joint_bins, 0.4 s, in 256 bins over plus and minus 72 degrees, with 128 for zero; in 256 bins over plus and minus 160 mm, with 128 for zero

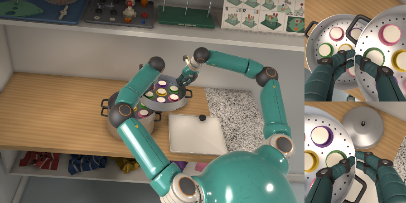R joints 138 62 -91 84 -84 81 -37, 641 -167 218, 41 -2 -91, -2 -100 1, 0, tips 0 -7 145, 12 7 146, -12 6 146. L joints 133 48 -80 76 -91 85 -34, 649 64 216, 43 -1 -90, -4 -100 0, 0, tips 0 6 145, 12 -7 146, -12 -8 147. Torso joints 390. Base. Camera -370 694 1097, 65 -45 -61, -50 -86 10

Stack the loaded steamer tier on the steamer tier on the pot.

130 110 126 114 128 127 133 1 128 128 128 128 128 128 128 128 128 124 140 129 128 128 126 115 0 128 128 128 128 128 128 128 128 128 128 128 128 128
